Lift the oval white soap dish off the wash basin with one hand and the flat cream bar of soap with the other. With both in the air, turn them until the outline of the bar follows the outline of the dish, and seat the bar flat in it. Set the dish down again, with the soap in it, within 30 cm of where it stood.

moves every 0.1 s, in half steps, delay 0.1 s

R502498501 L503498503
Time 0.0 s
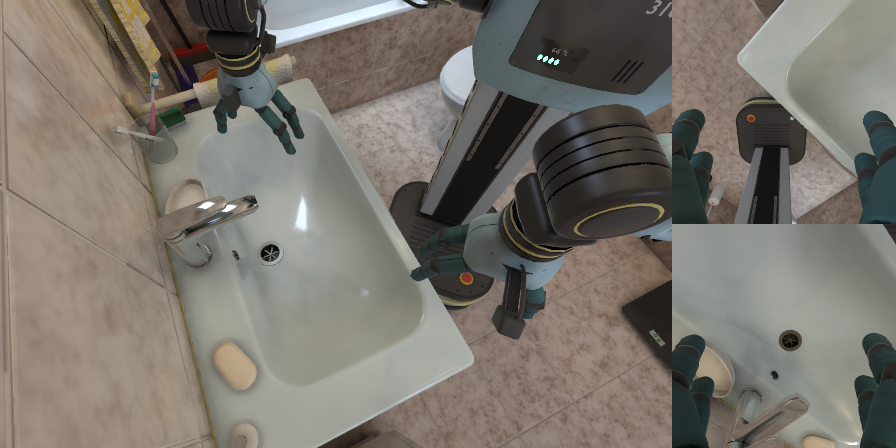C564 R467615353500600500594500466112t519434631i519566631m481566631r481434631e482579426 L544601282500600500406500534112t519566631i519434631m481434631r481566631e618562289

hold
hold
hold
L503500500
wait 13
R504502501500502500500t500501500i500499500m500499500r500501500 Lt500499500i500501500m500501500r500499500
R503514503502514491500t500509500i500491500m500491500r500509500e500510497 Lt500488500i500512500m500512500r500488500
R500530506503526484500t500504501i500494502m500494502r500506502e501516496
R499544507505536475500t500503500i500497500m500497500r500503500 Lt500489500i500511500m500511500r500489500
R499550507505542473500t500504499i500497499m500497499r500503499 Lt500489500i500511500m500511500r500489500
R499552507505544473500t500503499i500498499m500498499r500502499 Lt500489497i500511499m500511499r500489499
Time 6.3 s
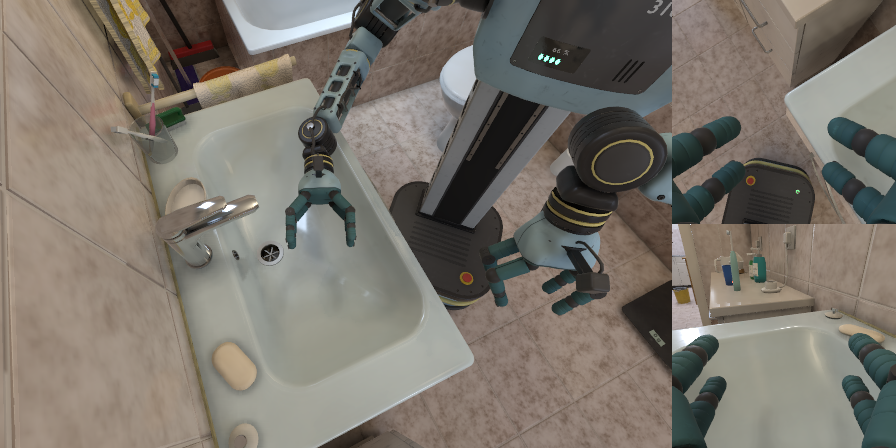C564 R493644313502509400400499498095t519444631i519555631m481555631r481445631e524616434 L567617280495588454401501513057t519537619i519463619m481463619r481537619e642567281

R476496435508548488500 L568546479455492506500
R469496434509548487500e483534446 L565546474454496505500e524498499
R465496433510548488500e493542431 L563546469454498505500e514480499
R459498431515548489500e507552414 L564544465452500504500e503472500
R456500428516548490500e517556399 L564544462452500504500e500486500
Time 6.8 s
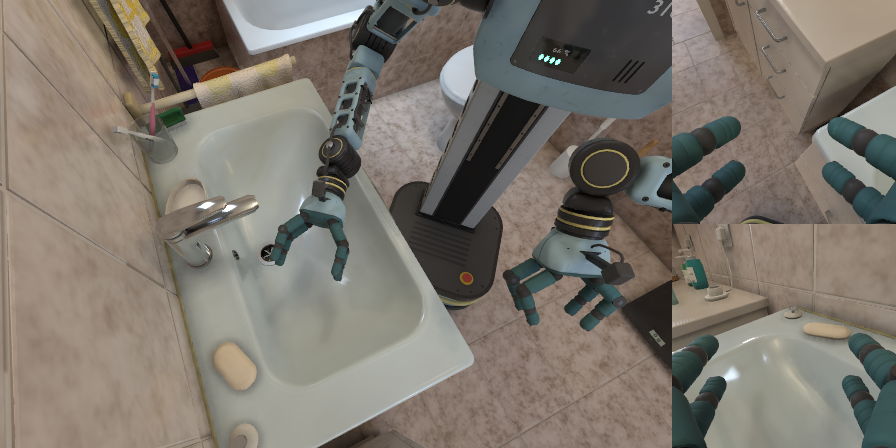C564 R487643300471514405405508530095t519444631i519555631m481555631r481445631e521622426 L580626274494569428400499508057t519537619i519463619m481463619r481537619e649568281

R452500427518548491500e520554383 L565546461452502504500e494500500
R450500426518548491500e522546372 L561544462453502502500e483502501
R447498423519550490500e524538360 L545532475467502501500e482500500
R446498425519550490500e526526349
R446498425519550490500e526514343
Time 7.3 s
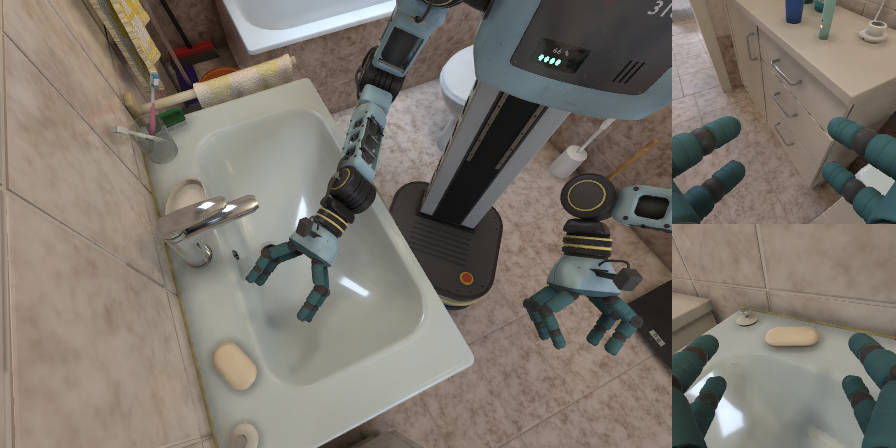C564 R476643286443526422421509560095t519444631i519555631m481555631r481445631e526632404 L591634266491544410400499509057t519537619i519463619m481463619r481537619e647566281

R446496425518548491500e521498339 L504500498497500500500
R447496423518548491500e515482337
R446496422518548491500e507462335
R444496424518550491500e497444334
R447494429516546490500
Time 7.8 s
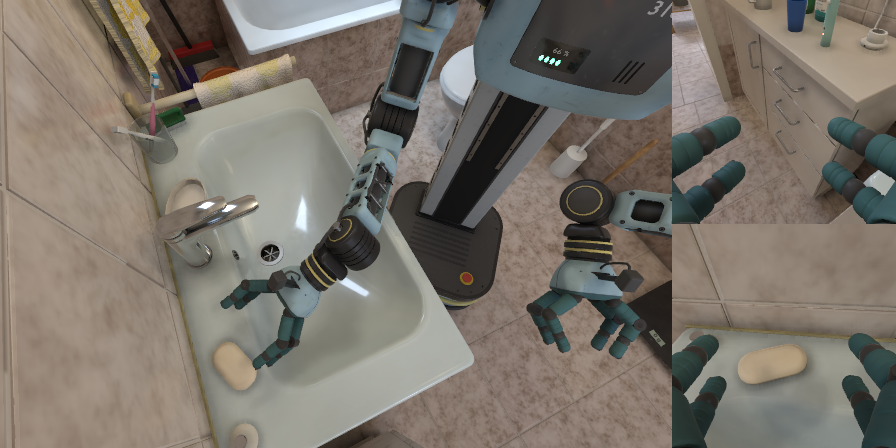C564 R465644272423538448446505584095t519444631i519555631m481555631r481445631e529632373 L593635266491541409400499510057t519537619i519463619m481463619r481537619e647566281

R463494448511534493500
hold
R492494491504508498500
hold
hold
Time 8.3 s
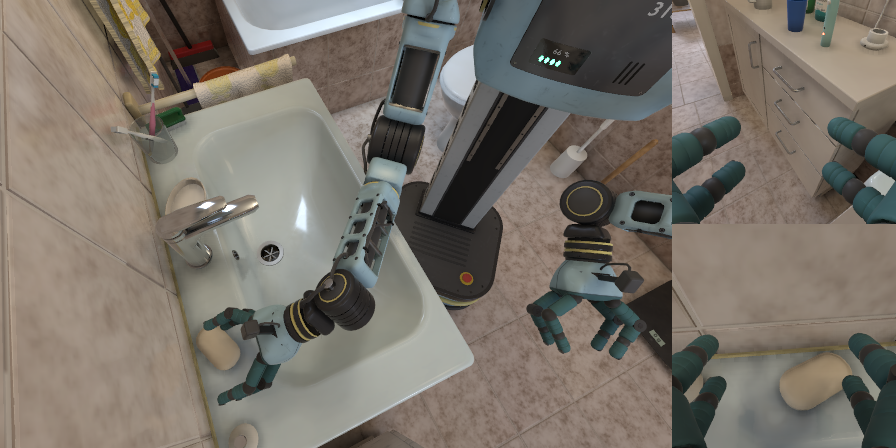C564 R458643262416545469465500594095t519444631i519555631m481555631r481445631e528622353 L593635265491541409400499510057t519537619i519463619m481463619r481537619e647566281

hold
R480500514
R461502530
R445504543
R444506544
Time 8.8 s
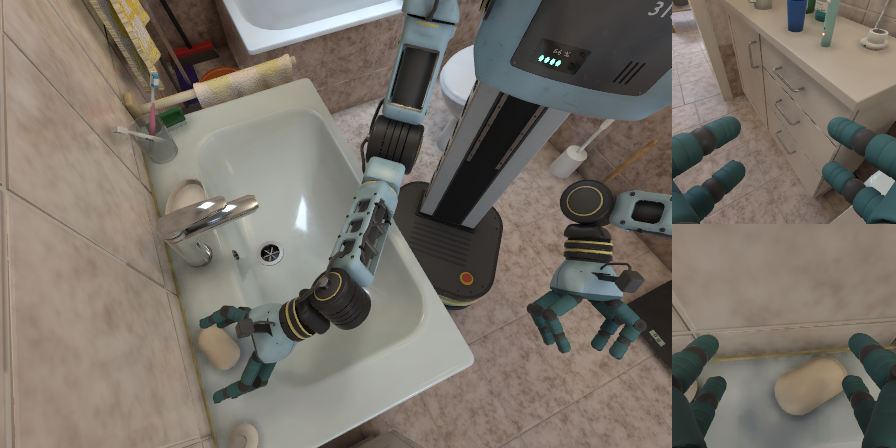C564 R455643264416545469465500594095t519444631i519555631m481555631r481445631e527623353 L593635265491541409400499509057t519537619i519463619m481463619r481537619e647566281

R459502533
hold
R492498509
hold
hold
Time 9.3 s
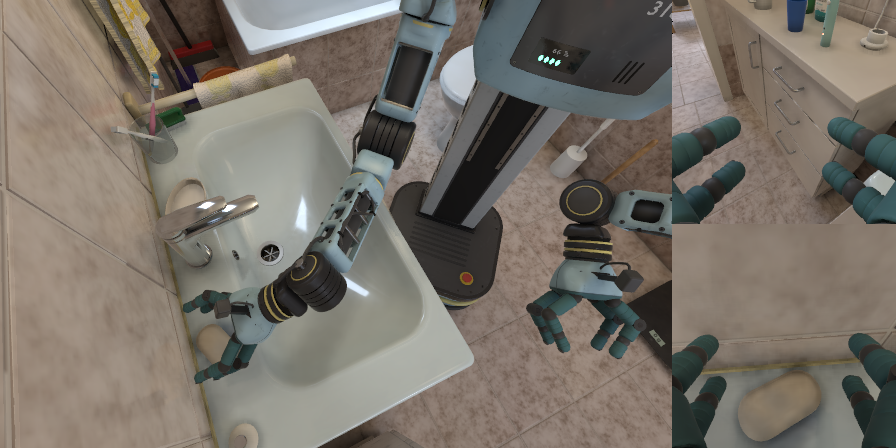C564 R448644269416545469465500594095t519444631i519555631m481555631r481445631e524624357 L593635266491541409400499509057t519537619i519463619m481463619r481537619e647566281

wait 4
R502498504
hold
hold
R502498501
hold
hold
R493522496500498500500
R484546494
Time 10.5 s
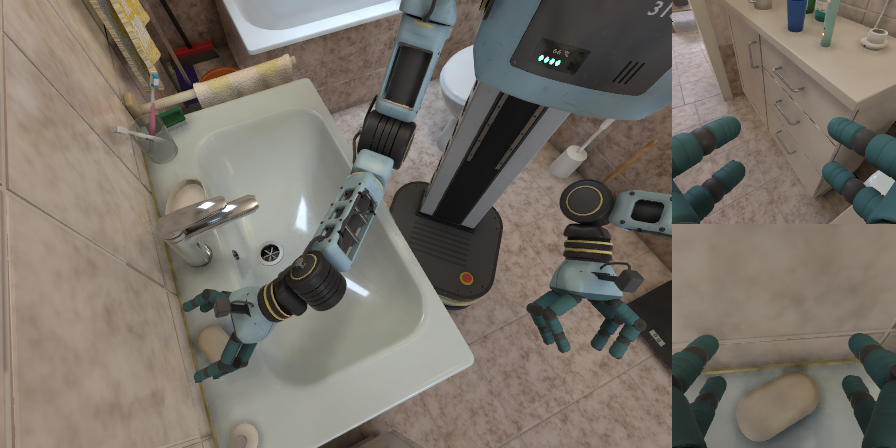C564 R448644270416545469465500594095t519444631i519555631m481555631r481445631e524624357 L593635266491541409400499510057t519537619i519463619m481463619r481537619e647566281

R484558494
R488554498
R502536507
R510520516
R515508523
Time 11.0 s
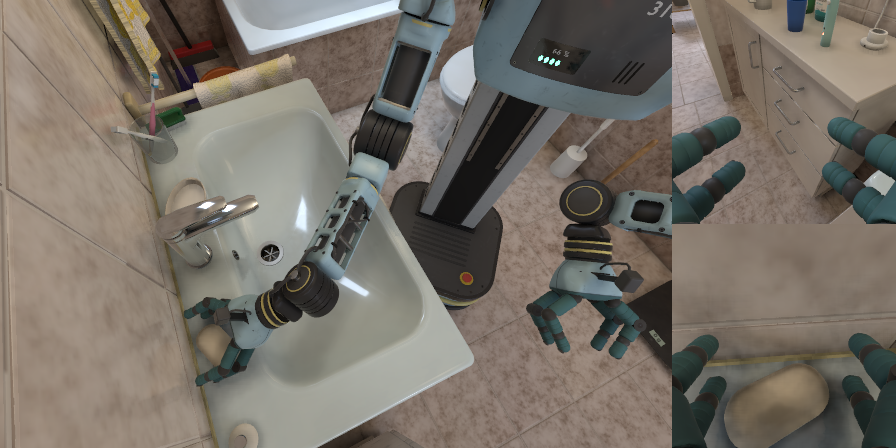C564 R445654269417545469465500594095t519444631i519555631m481555631r481445631e522623356 L593635265491541409400499510057t519537619i519463619m481463619r481537619e647566281

R518502526
R519500527
R518498528
R518498528
R515498529e505514528
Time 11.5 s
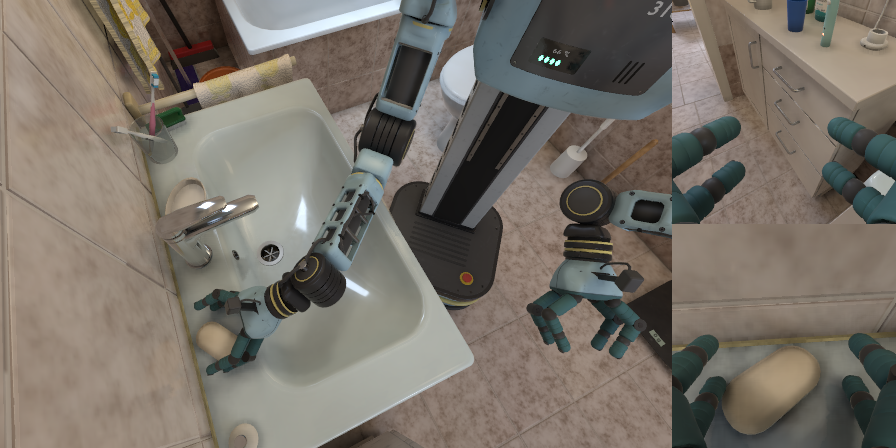C564 R448655273417546468464500593095t519444631i519555631m481555631r481444631e525627361 L593635266491541409400499509057t519537619i519463619m481463619r481537619e647566281

R514498527
R511498530
R508498531
R507500532
R504500532
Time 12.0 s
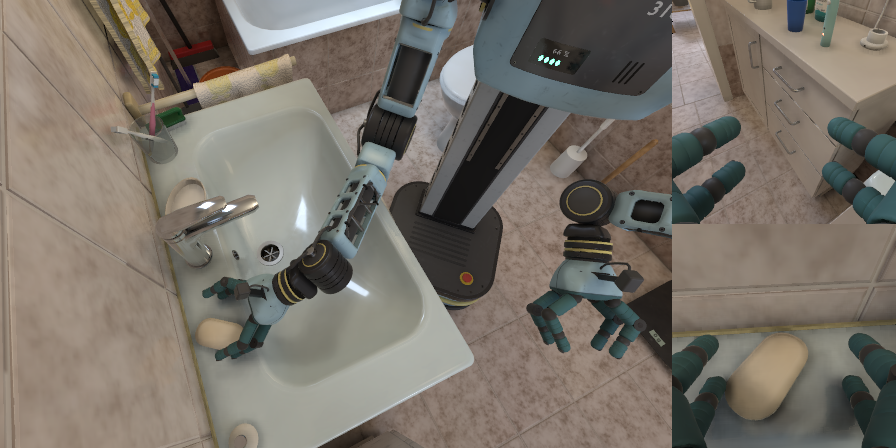C564 R451655279417545468464500593095t519444631i519555631m481555631r481444631e527630367 L593635266491541409400499510057t519537619i519463619m481463619r481537619e647566281

R501498533
R501498533
R501498530
R497498519
R493498502
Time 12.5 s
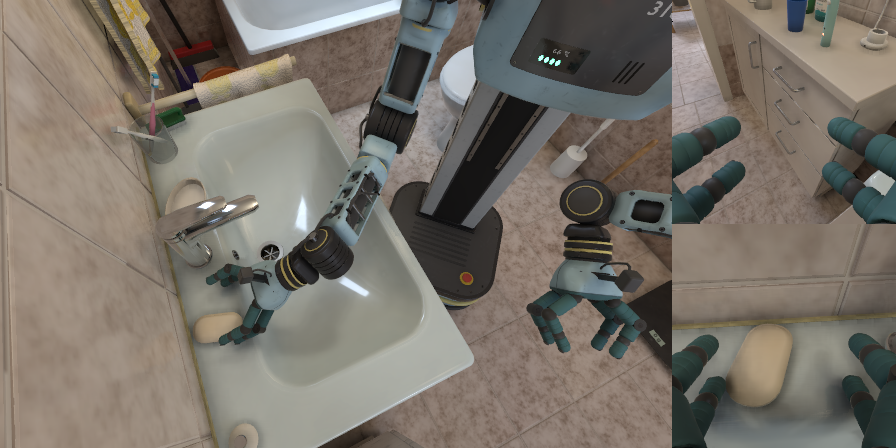C564 R451655285417546468464500593095t519444631i519555631m481555631r481444631e528632372 L593635266491541409400499509057t519537619i519463619m481463619r481537619e647566281

R489500485
R484500473
R482498466
R483498464
R485500469
